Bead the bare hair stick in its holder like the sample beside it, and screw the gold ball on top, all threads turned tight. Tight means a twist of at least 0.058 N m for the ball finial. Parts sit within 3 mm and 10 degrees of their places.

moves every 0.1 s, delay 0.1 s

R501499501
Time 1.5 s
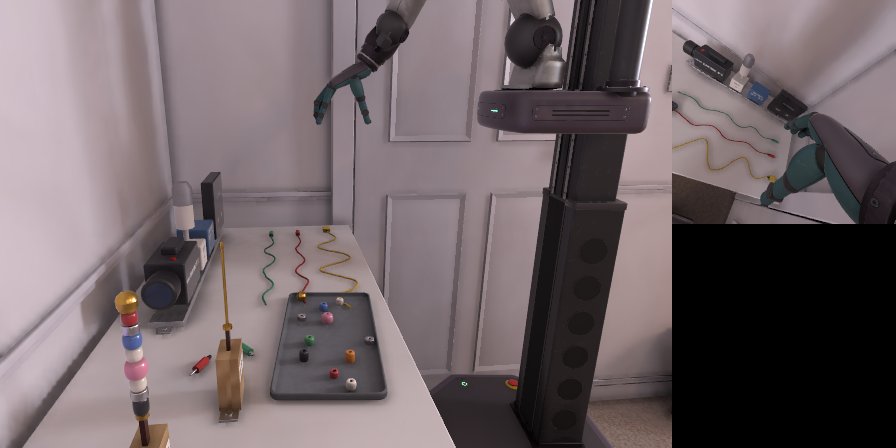C516 R502518532500600500400500501096t515488623i521606624m504606625r487607622l472604602e573393513

R501501501
R501505501e500505500
R501511500e500511500
R501517500e502518500
R501522500e500523500
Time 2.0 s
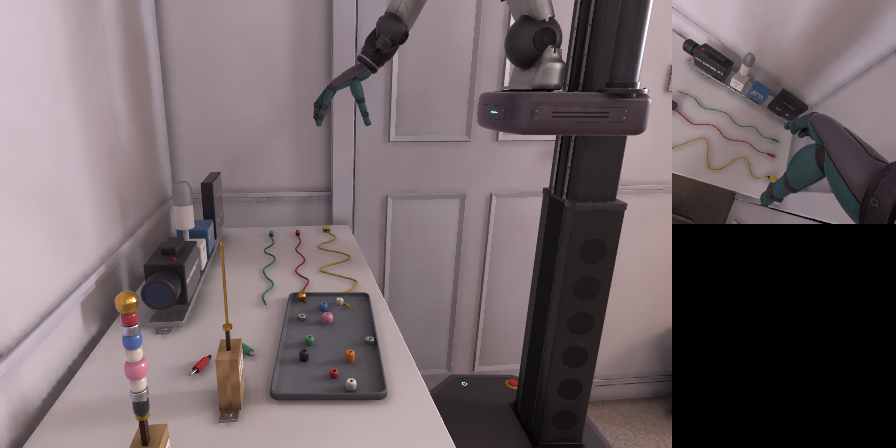C516 R502519532500600500400500501096t515488623i521606624m504606625r487607622l472604602e572394513

R502528500e496527499
R502531501e494528498
R501531501e494528498
R501528501e497527499
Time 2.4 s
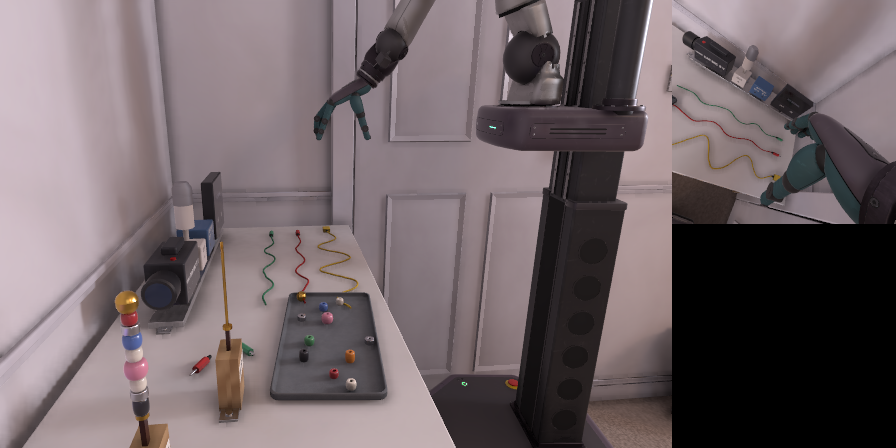C516 R502529531500600500400500501096t515488623i521606624m504606625r487607622l472604602e571403512

R501524500e501525500
R501524500e501525500
R501525500e500526500
R501525501e501526500
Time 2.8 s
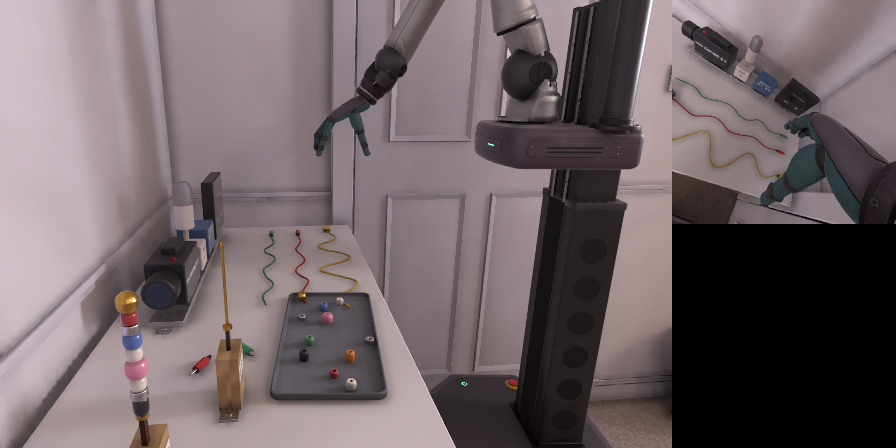C516 R502538531500600500400500501096t515488623i521606624m504606625r487607622l472604602e571412512

R501525501e501526500
R501525501e501526500
R502526500e499526500
R501525500e500525500
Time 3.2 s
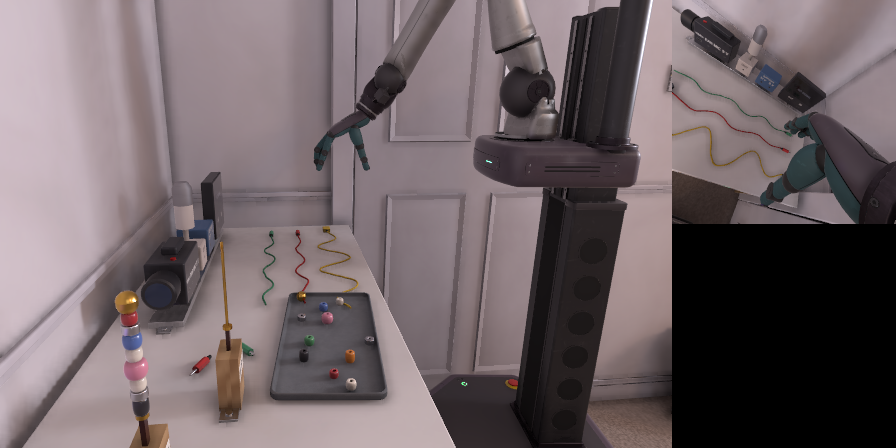C516 R502548532500600500400500501096t515488623i521606624m504606625r487607622l472604602e571424512

R501525500e500525500
R501524501e501525500
R501524501e502525501
R501525501e501526500
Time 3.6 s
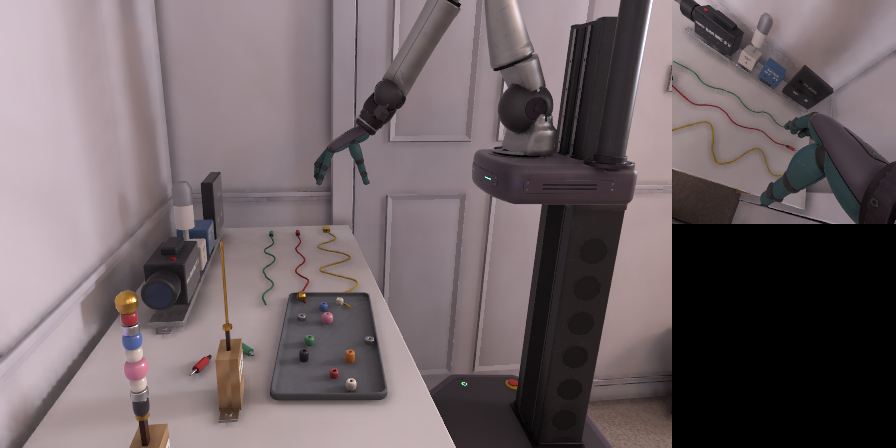C516 R502556531500600500400500501096t515488623i521606624m504606625r487607622l472604602e571430512

R501526500e501526500
R501526500e501526500
R501524500e502526501
R501520501e506524502
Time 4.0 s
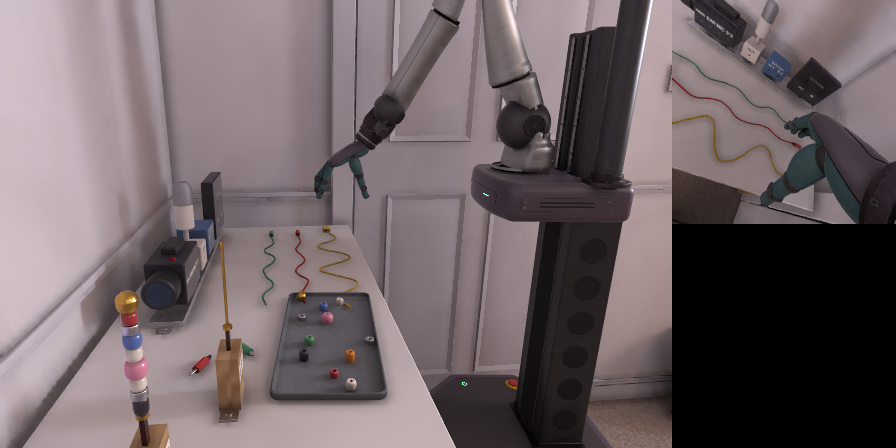C516 R502565531500600500400500501096t515488623i521606624m504606625r487607622l472604602e571439512

R501515501e507519502
R501509501e505512501
Re501505500
hold
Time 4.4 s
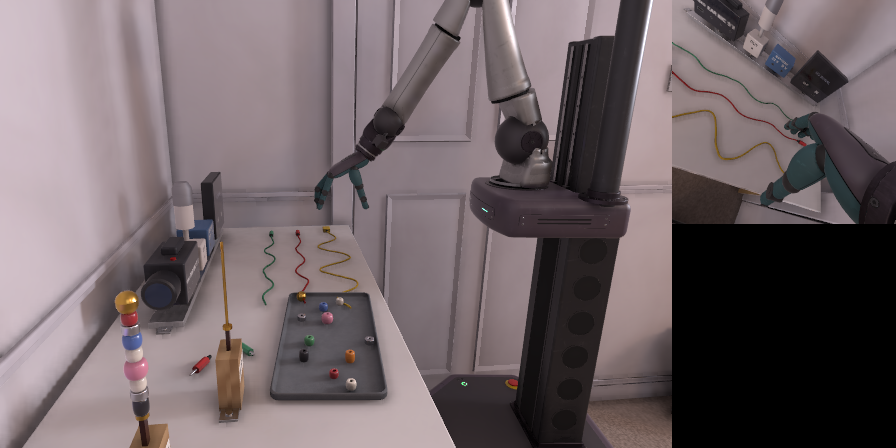C516 R502571532500600500400500501096t515488623i521606624m504606625r487607622l472604602e573446513

hold
hold
hold
Rm500498500
Ri498500500m500481499r500489501l500498501
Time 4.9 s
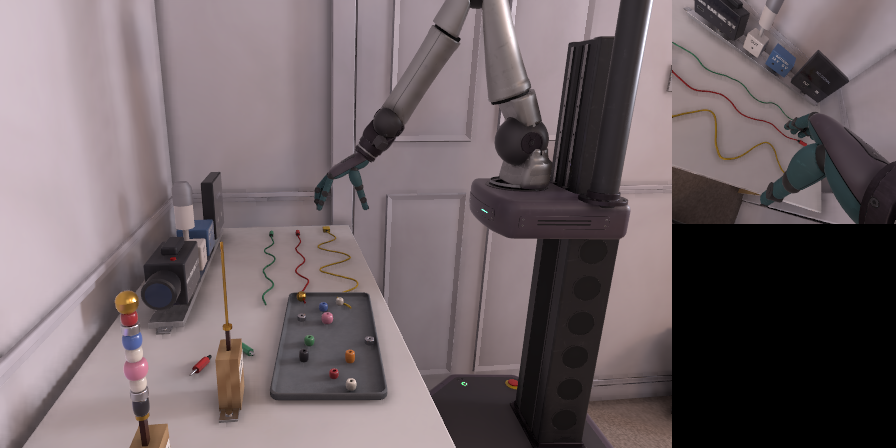C516 R502571532500600500400500501096t515488623i521606624m504606625r487607622l472604602e573447513

Ri496500500m500456485r500458494l502476507
Ri495500500m502444462r502436467l506446496
Rm502457456r503448447l507438468
Ri498500500m502481468r502477454l504461454
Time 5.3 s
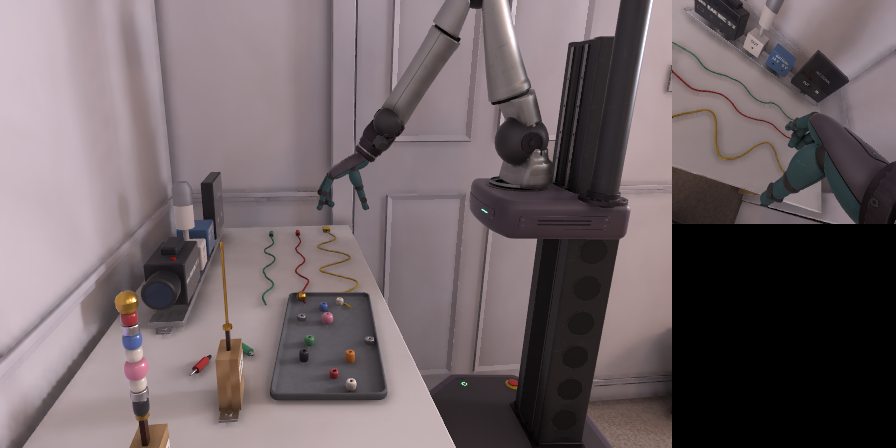C516 R502572532500600500400500501081t515488623i518606624m504563611r488564615l474579609e573447513

Rr501496475l502488462
Rm500499494r500500493l500501483
Rt500501500i499499500m500500495r500500497l501500495
R501499497t500511501i499489501r500500498l500500498
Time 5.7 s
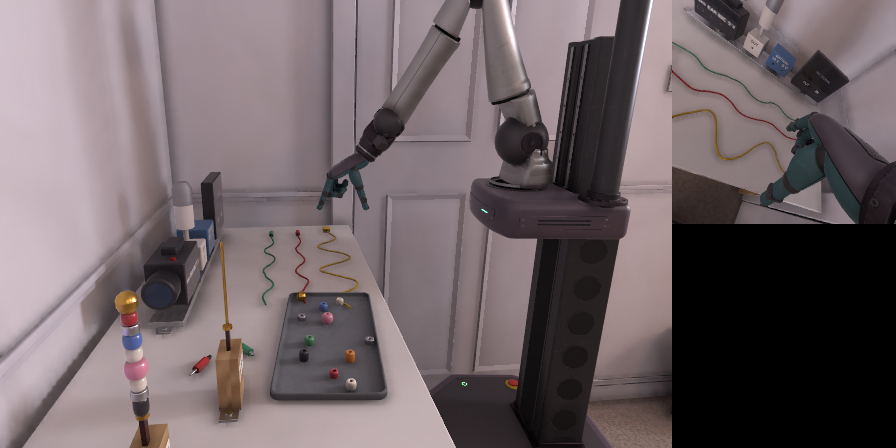C516 R502572532500600500400500501072t515488623i516605624m506544578r490540568l478539562e573447513

R500499491t500512501
R499499479500499500500t500514499i500485496l500500499
R497499465499498500500t500512494i500487489
R495499452499495500500t500513486i501486483
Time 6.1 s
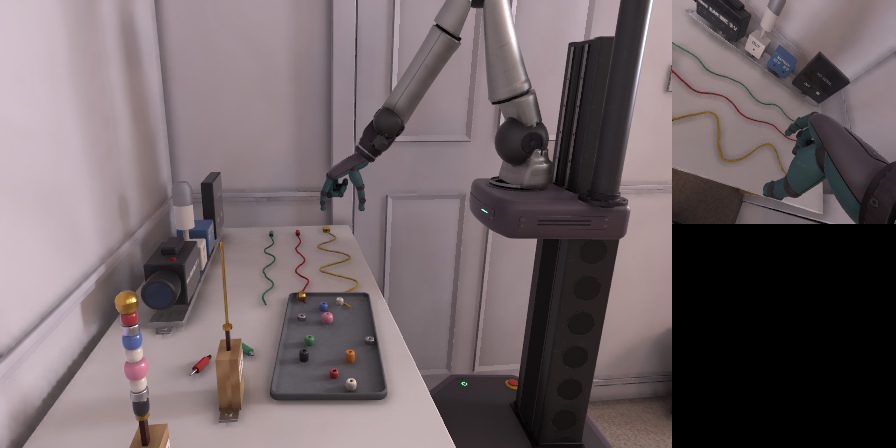C516 R501571529500600500400500501053t515500624i515592624m506544574r490540566l478539560e573446512

R494499443500493500500t500511485i501489487
R493499438501490500500t501511488i502490493
R493500435502489501500t502512494i502490498
R493500435502487501500i501495500
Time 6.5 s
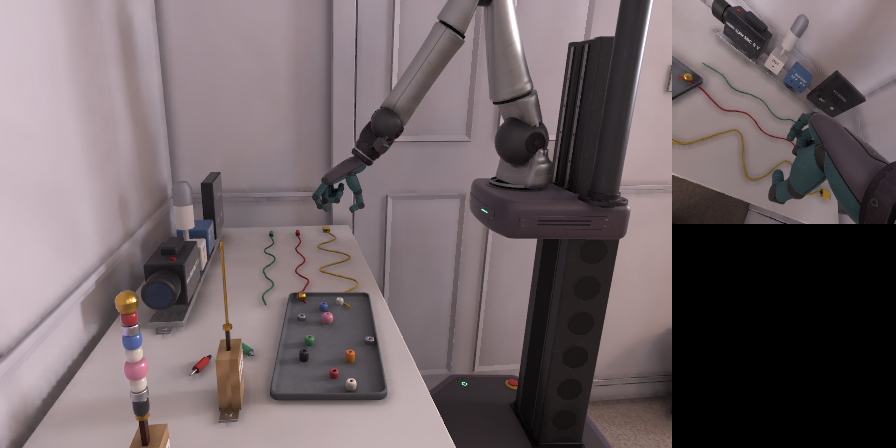C516 R499571511500600500400500493029t516516609i516575608m506544574r490540566l478539560e574446507

R494500435502486501500t500504499i500495500
R494500436500485500500t500502500i500499500
R494500437497485499500t499500499i500495498m500500499r500500499l501500499
R494501442494485498500t500501500i500497500m501500500r500501500l501500500
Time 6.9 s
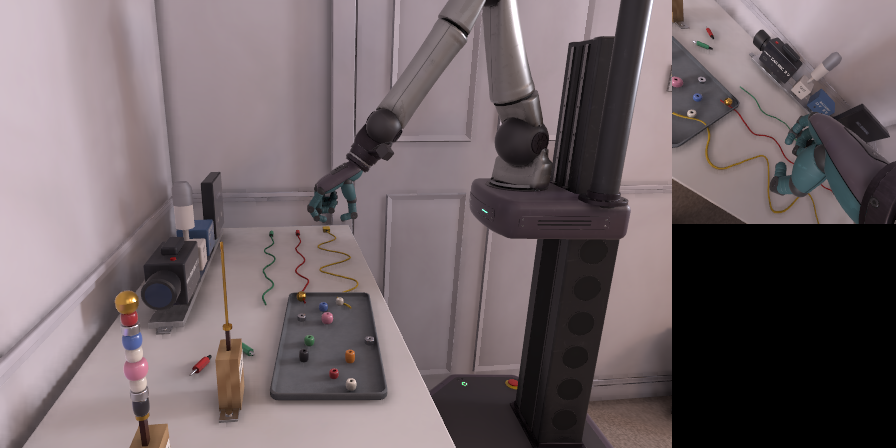C516 R496572488500600503403500477017t517524606i517569608m506544574r490540566l478539560e573448500

R494501449492487498500t500503500
R494501455491488497500t501503499i501497499
R494501456490489496500t501500500i500500501m499500500
R494501456488489495500t500502499i500497499
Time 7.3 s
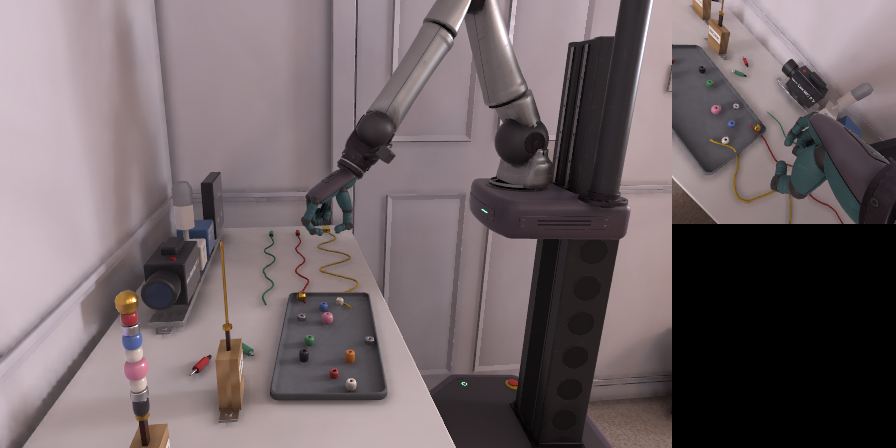C516 R494572468503600496408501461013t517527606i517565607m507544574r490541566l479539560e564451509

R494501453486488493500t500501501i499501501
R494502448484488492500i500501500
R493503445484488491500
R493505441485489491500
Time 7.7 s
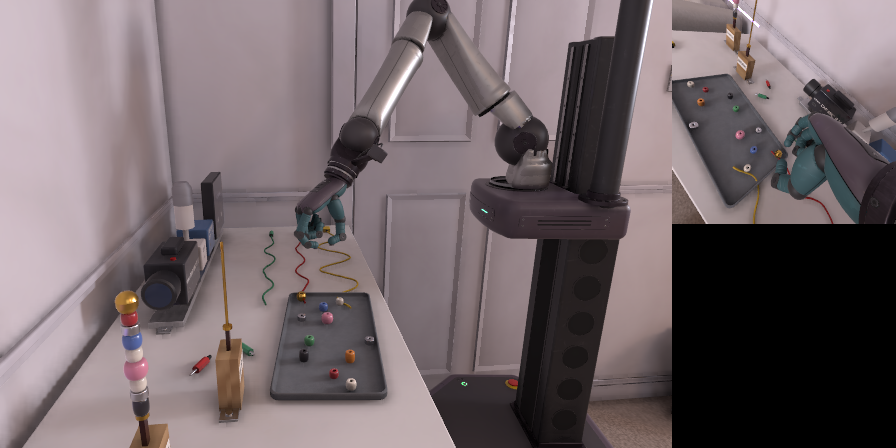C516 R491574452512598482414501449011t517528606i517565608m506543574r490541566l479539560e547464530

R494509442487490492500
R495513447490492494500
R498517456494494496500
R501519467
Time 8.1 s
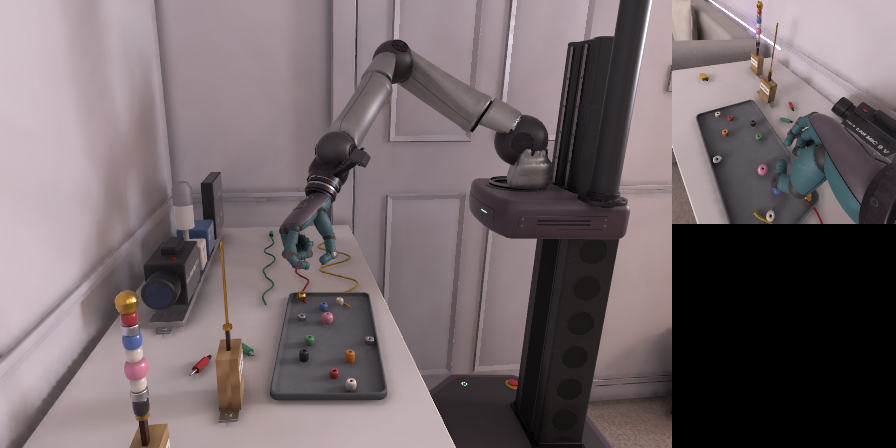C516 R489576431524592469421500438012t517528607i518566608m506543574r490541566l479539560e530487536

R502519479
R502515489499500500500
R502510496
hold
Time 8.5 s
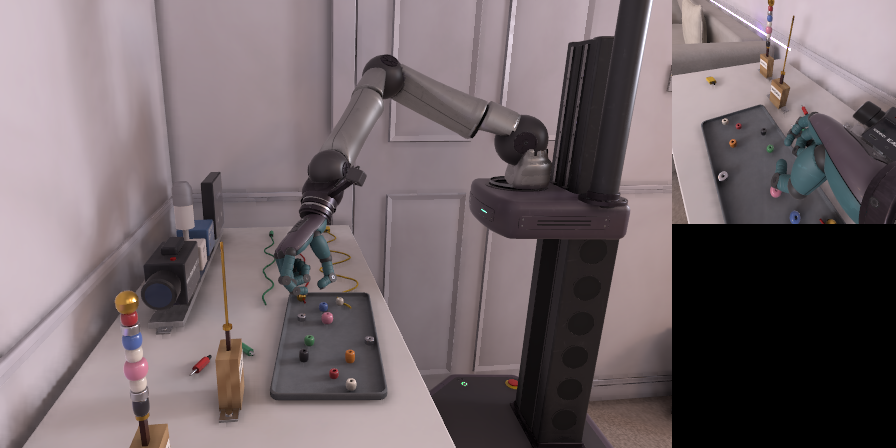C516 R489583422527591468423500436012t517528607i518566608m506543574r490541566l479539560e525494529

hold
R501500501
hold
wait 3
R502498502
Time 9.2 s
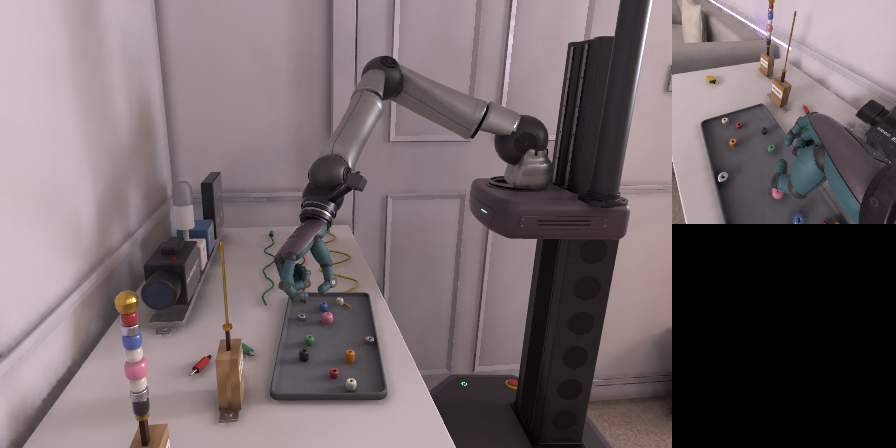C516 R489584421527591468423500436012t517528607i518566608m506543574r490541566l479539560e525494528

hold
hold
hold
R499501495
R497503487
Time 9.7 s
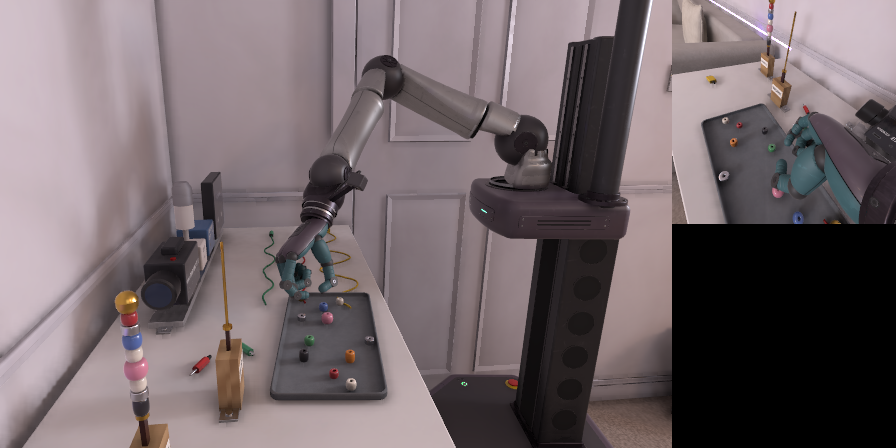C516 R489584422527591468423500436012t517528607i518566608m506543574r490541566l479539560e525494529

R495507474
R493511465
R493515464e490521466
R495516469
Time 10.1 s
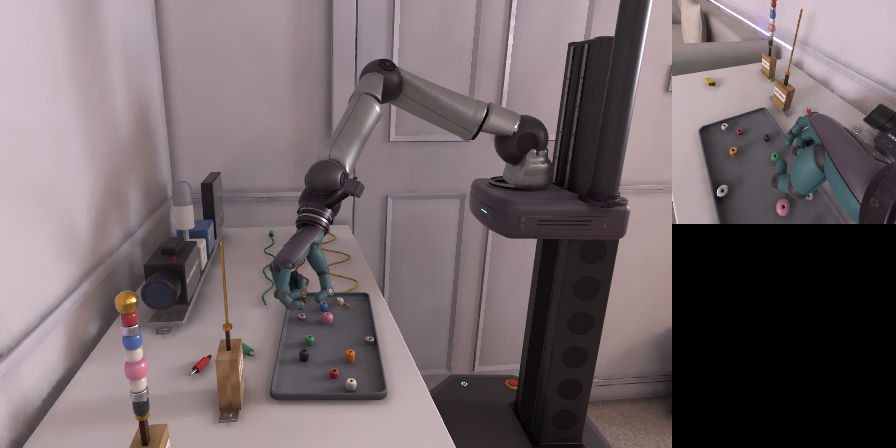C516 R487586414527591468423500436012t517528607i518566608m506543574r490541566l479539560e523497522

R498514480
R500511490
R501506496
R501503500
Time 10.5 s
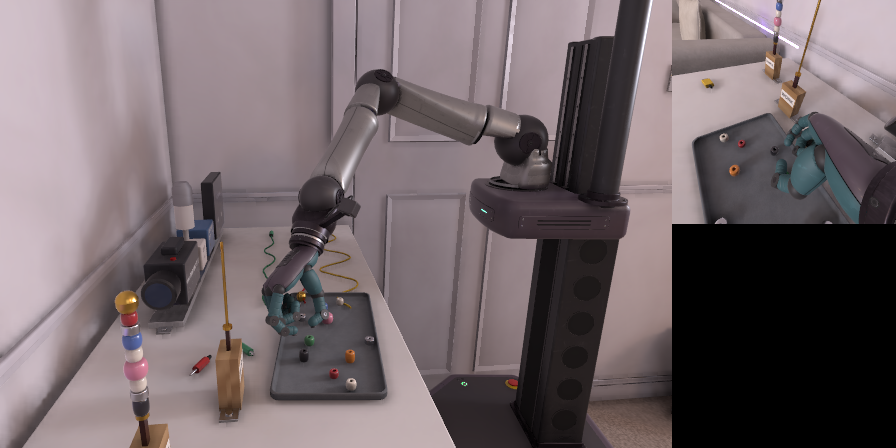C516 R486592406527591468423500436012t517528607i518566608m506543574r490541566l479539560e521502513

hold
hold
hold
R501501497
R501504493
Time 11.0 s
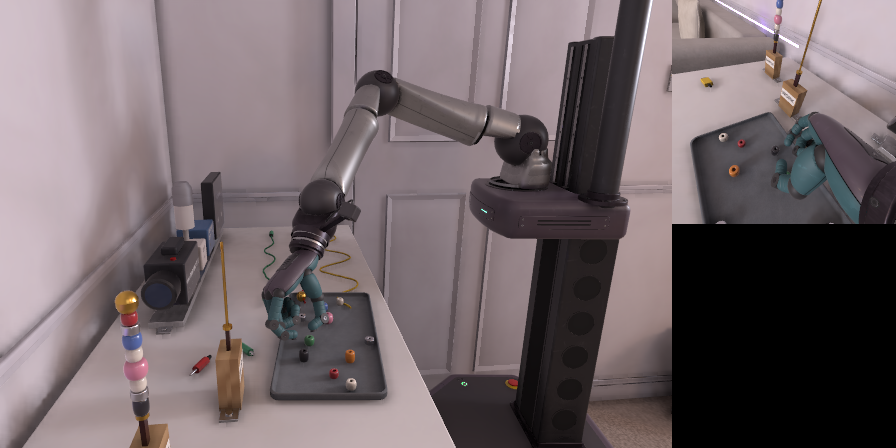C516 R486593405527591468423500436012t517528607i518566608m506543574r490541566l479539560e521502513

R502509490
R501513489
R501514492
R501513495
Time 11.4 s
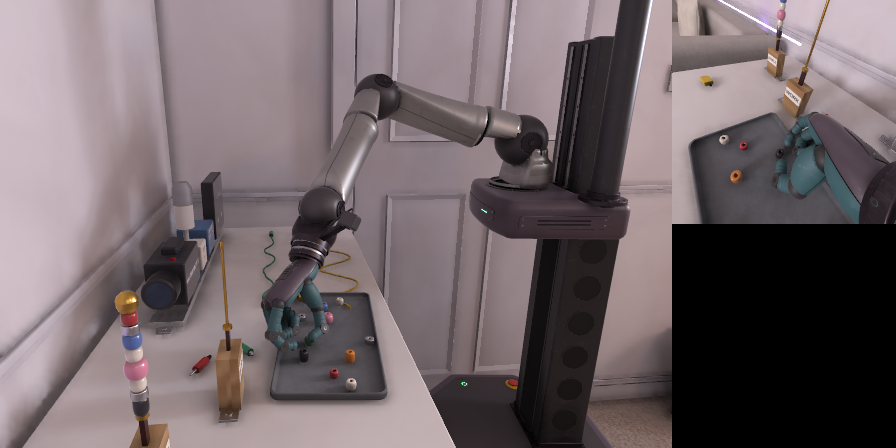C516 R486596402527591468423500436012t517528607i518566608m506543574r490541566l479539560e520504509

R501510499
R501506500
hold
hold
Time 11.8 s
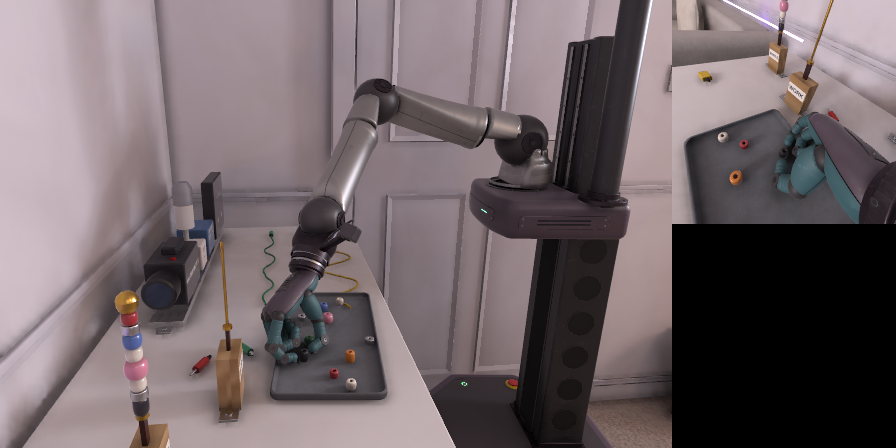C516 R486600401527591468423500436012t517528607i518566608m506543574r490541566l479539560e520507507

hold
Rt500505500i500495500
hold
Ri500495500
Ri501495500
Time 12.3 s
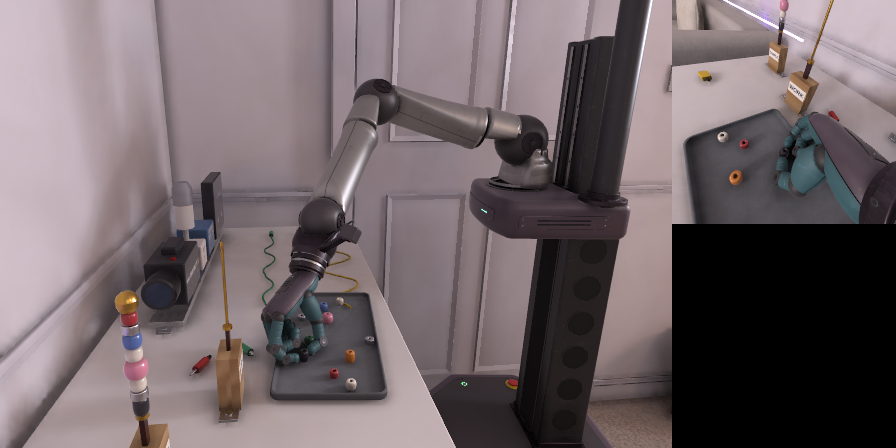C516 R486600401527591468423500436006t517532607i518562608m506543574r490541566l479539560e520507507

Rt500501500i500495500
Rt500498500i500495500
Rt500499499i500499499
Rt501503497i501497497m500500498r500500498l500500498
